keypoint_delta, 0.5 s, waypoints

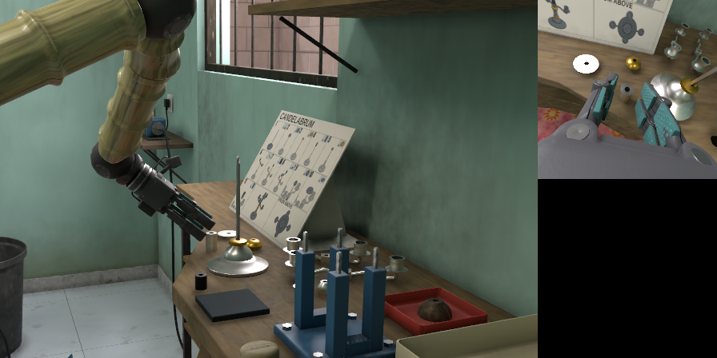R -142 378 1370, 75 64 15, 20 0 -98, 41. Camera 1259, 0 20 98, 100 -1 0

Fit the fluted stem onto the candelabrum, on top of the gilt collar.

R529525505500501499500500499
